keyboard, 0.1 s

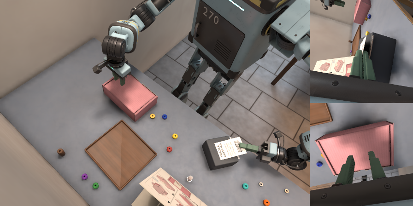R -92 800 590, 3 100 3, -73 1 68, 30. L 447 877 329, -94 18 29, 19 98 3, 0. Base. Camera 976, 7 86 51, 100 -8 0

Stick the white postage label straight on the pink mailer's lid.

L> d1 r8 x1
